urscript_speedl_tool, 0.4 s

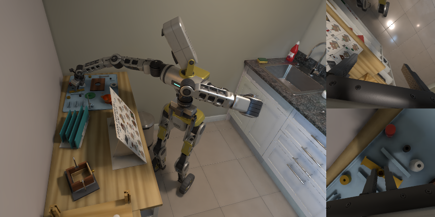R -607 1016 1340, -35 93 13, 35 0 94, 18. L 143 702 709, 0 100 0, 80 0 -60, 110. Base. Camera 1047, 5 66 75, 100 -8 0

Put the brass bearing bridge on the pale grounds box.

speedl(in_tool([-0.013, -0.093, -0.113, 0.00, 0.00, 0.00]), a=5) # right
rq_move(255) # right
speedl(in_tool([0.000, 0.000, 0.000, 0.00, 0.00, 0.00]), a=5) # left
rq_move(0) # left
set_base([0.000, 0.000, 0.000])
